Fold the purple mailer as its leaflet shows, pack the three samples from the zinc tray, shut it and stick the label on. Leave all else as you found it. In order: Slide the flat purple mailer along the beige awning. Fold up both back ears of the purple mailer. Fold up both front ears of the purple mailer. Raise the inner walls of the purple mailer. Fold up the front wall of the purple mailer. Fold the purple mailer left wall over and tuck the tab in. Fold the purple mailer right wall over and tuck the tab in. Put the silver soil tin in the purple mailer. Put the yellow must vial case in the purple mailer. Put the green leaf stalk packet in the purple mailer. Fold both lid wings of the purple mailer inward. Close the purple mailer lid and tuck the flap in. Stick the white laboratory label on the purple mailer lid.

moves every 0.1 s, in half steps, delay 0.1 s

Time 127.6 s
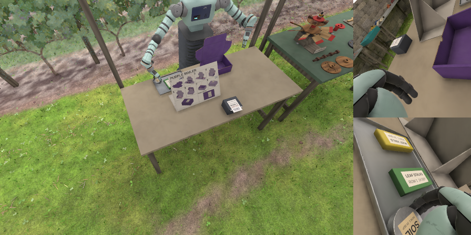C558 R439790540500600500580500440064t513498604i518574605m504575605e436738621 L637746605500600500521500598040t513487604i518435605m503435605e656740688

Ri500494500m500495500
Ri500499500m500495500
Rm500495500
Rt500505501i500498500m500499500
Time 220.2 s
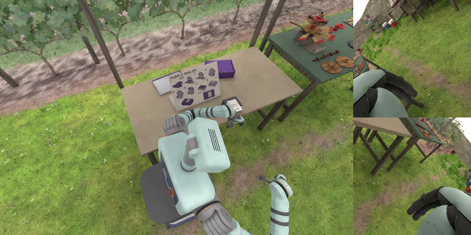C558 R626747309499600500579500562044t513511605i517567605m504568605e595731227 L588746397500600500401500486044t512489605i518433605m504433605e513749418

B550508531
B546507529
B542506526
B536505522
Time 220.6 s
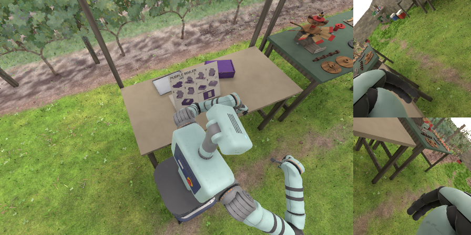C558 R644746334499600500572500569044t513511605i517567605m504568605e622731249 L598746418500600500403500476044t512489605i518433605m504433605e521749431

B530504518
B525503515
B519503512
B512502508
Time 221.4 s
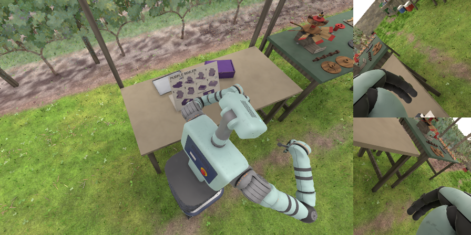C558 R656746355500600500567500574044t513511605i517567605m504568605e641731268 L604746434500600500405500469044t512489605i518433605m504433605e527749442

hold
hold
hold
hold
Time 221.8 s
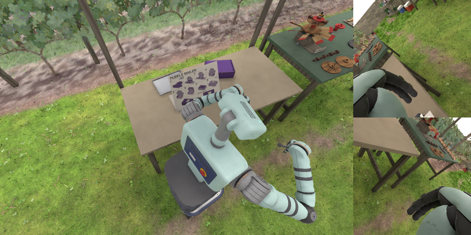C558 R656746354499600500567500574044t513511605i517567605m504568605e640731268 L604746434500600500405500469044t512489605i518433605m504433605e527749442

hold
L498496500503518505500
L500496502504538511500
L503496503508558517500e515480513
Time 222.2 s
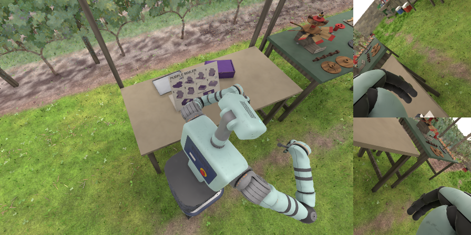C558 R656746354500600500567500574044t513511605i517567605m504568605e641731268 L604746434498600501403499474044t512489605i518433605m504433605e527749442

L501498506510576520500
L501496506511584524500e530466518
L501496506511584524500
L501498504511582524500
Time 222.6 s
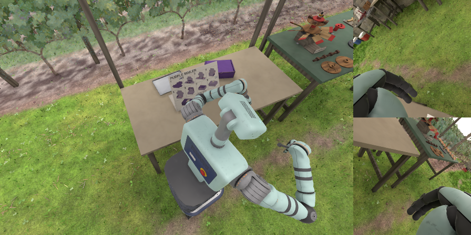C558 R656746354500600500567500574044t513511605i517567605m504568605e640731268 L604746436486598513405483526044t512489605i518433605m504433605e531743446

L501500504513582524500
L501504504513586524500
L499510506511582522500e530448516
L499534516507554515500e515482503
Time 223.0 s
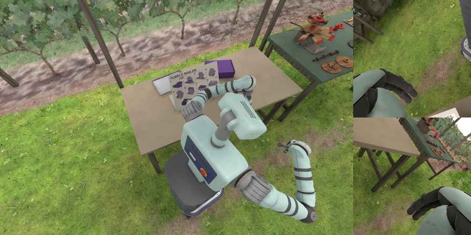C558 R656746354500600500567500574044t513511605i517567605m504568605e641731268 L605747438483593532444464574044t512489605i518433605m504433605e539732450

L501558524504524507500
L500558520500508502500
L499544515
L499524506
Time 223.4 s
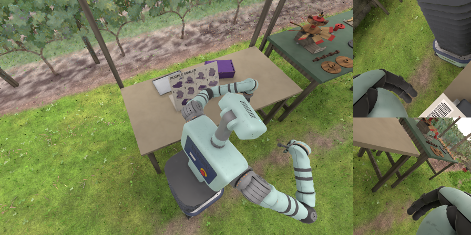C558 R656746354500600500567500574044t513511605i517567605m504568605e640731268 L605757442485591539468458585044t512489605i518433605m504433605e540734449

hold
hold
hold
L498508500
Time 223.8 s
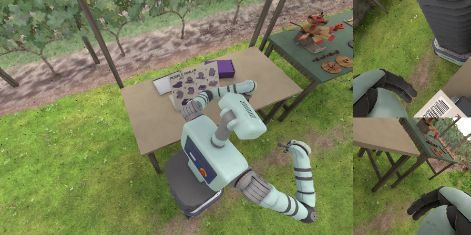C558 R656746354500600500567500574044t513511605i517567605m504568605e640731268 L606761443485591539468458585044t512489605i518433605m504433605e540736448

L496520499500502500500
L495534497e499532478
L497542497500502500500
L498544498
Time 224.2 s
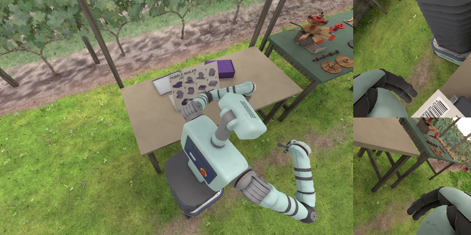C558 R656746354499600500567500574044t513511605i517567605m504568605e640731268 L605765443485591539469458585044t512489605i518433605m504433605e539740445

L496538501
L495524507
L493510514
hold
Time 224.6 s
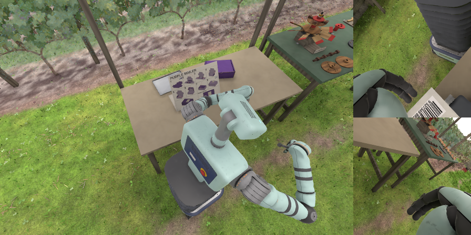C558 R656746354499600500567500574044t513511605i517567605m504568605e641731268 L605774444485591539469458585044t512489605i518433605m504433605e538745441

hold
hold
L498498502t500495500i500505500m500505500
L497498505
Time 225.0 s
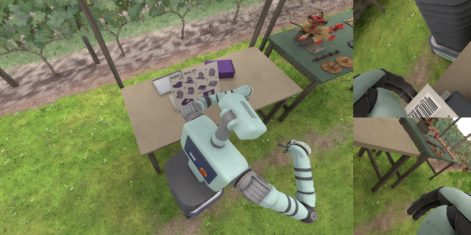C558 R656746354500600500567500574044t513511605i517567605m504568605e641731268 L604775445485591539469458585044t512489605i518433605m504433605e538746441

L497498503i500505500m500505500
L496498501t500495500i500505500m500505500
L496496501t500496500i500505500m500505500
L498492500t500496500i500505500m500505500
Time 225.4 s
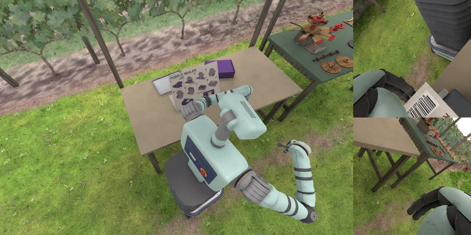C558 R656746354499600500567500574044t513511605i517567605m504568605e641731268 L604775446485591539469458585032t513483605i518439605m504439605e537746441

L500488498t500496500i500505500m500505500
L500486498t500495500i500505500m500505500
L498486498t500495500i500505500m500505500
L498486498t500495500i500505500m500505500
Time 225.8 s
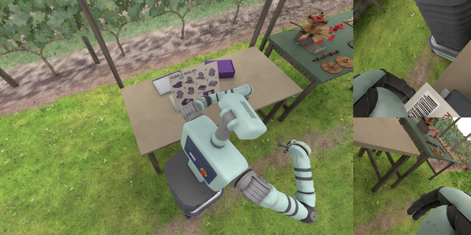C558 R656746354499600500567500574044t513511605i517567605m504568605e641731268 L604773446485591539469458585021t513479605i518445605m504445605e537745442

L496484501t500495500i500505500m500505500
L496486501t500495500i500505500m500505500e504498499
L497486503t500495500i500506500m500506500
L497486505t500495500i500506500m500506500
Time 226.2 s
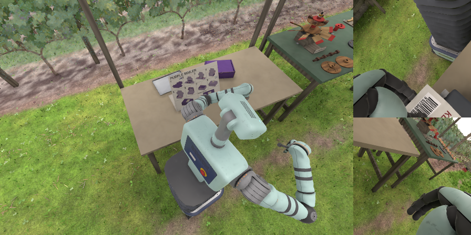C558 R656746354500600500567500574044t513511605i517567605m504568605e641731268 L604770446486591539469458585010t513473605i518451606m504451606e538743443

L497490505t500495500i500506500m500506500
L497492503t500495500i500505500
Lt500494500
L498492502502500500500t500496499
